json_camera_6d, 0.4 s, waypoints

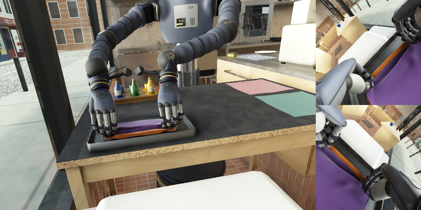R -149 82 632, 7 95 32, 31 28 -91, 1, tips 15 41 123, 21 57 125, 4 57 125, -12 56 121, -28 57 110. L 28 63 646, 8 95 32, 7 -32 94, 0, tips 14 -38 125, 21 -51 126, 4 -52 125, -13 -52 122, -28 -54 109. Base. Camera 311, -7 -94 -34
{"right": {"position": [-0.149, 0.082, 0.632], "rotation": [0.949, -0.162, 0.272, 0.308, 0.280, -0.909], "gripper": 0.001, "thumb": [0.015, 0.041, 0.123], "index": [0.021, 0.057, 0.125], "middle": [0.004, 0.057, 0.125], "ring": [-0.012, 0.056, 0.121], "little": [-0.028, 0.057, 0.110]}, "left": {"position": [0.028, 0.063, 0.646], "rotation": [-0.995, 0.048, 0.092, 0.072, -0.323, 0.944], "gripper": 0.000, "thumb": [0.014, -0.038, 0.125], "index": [0.021, -0.051, 0.126], "middle": [0.004, -0.052, 0.125], "ring": [-0.013, -0.052, 0.122], "little": [-0.028, -0.054, 0.109]}, "base": [0.000, 0.000, 0.000]}

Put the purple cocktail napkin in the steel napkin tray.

{"right": {"position": [-0.151, 0.081, 0.638], "rotation": [0.948, -0.164, 0.272, 0.309, 0.281, -0.909], "gripper": 0.022, "thumb": [0.015, 0.028, 0.124], "index": [0.021, 0.064, 0.125], "middle": [0.004, 0.065, 0.125], "ring": [-0.012, 0.066, 0.121], "little": [-0.027, 0.068, 0.110]}, "left": {"position": [0.027, 0.063, 0.643], "rotation": [-0.995, 0.049, 0.092, 0.072, -0.323, 0.944], "gripper": 0.018, "thumb": [0.015, -0.031, 0.124], "index": [0.021, -0.064, 0.125], "middle": [0.004, -0.063, 0.125], "ring": [-0.013, -0.063, 0.122], "little": [-0.027, -0.064, 0.109]}, "base": [0.000, 0.000, 0.000]}
